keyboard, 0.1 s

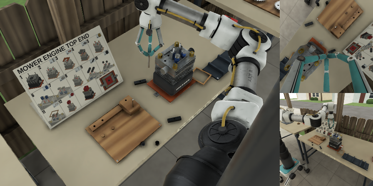R 39 764 815, 0 100 -1, -82 1 57, 3, tips 0 -6 199, 8 5 199, -7 4 200. Base. Camera 1024, 0 79 62, 100 0 0

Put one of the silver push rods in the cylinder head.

> d15 r12 w12 q5 x3
